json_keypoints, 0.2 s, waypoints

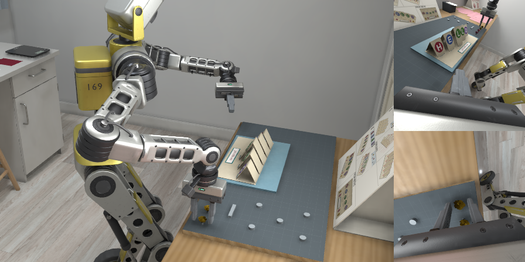R 187 -444 40, 0 0 -100, -84 54 0, 37. L 457 116 108, -16 -87 -47, -98 18 0, 0. Base. Camera -120 -1441 817, 24 86 -44, 97 -26 3
{"right": {"points": [187.3, -444.5, 159.6, 210.5, -459.5, 39.5, 163.0, -428.8, 39.8]}, "left": {"points": [475.8, 220.3, 165.0, 446.8, 118.0, 108.4, 466.5, 114.4, 108.4]}, "base": [0.0, 0.0, 0.000]}

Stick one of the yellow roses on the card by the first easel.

{"right": {"points": [187.3, -444.5, 159.8, 203.5, -454.8, 39.8, 170.4, -433.4, 39.9]}, "left": {"points": [475.6, 220.1, 164.9, 446.6, 117.8, 108.4, 466.3, 114.2, 108.4]}, "base": [-0.1, 0.1, 0.000]}
